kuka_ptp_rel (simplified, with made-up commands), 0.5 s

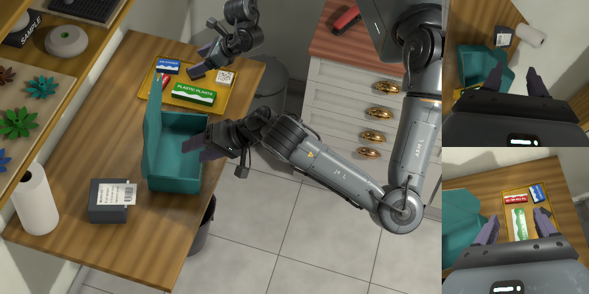R joints 48 46 -84 110 -47 -81 -31, 485 -244 166, 65 -32 -69, -45 -89 0, 72. L joints 21 47 -17 121 -60 -43 9, 551 230 347, 72 -25 -64, 67 0 75, 51. Torso joints 683. Base. Camera 652 1197 1620, -10 -60 -79, -99 15 1

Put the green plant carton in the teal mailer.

R: PTP_REL {A1 -0.19, A2 -0.04, A3 0.29, A4 -0.01, A5 0.10, A6 -0.06, A7 -0.29}
L: PTP_REL {A1 0.13, A2 -0.07, A3 0.03, A4 -0.04, A5 -0.18, A6 -0.01, A7 0.09}
SET_torso({t1 -46.5})
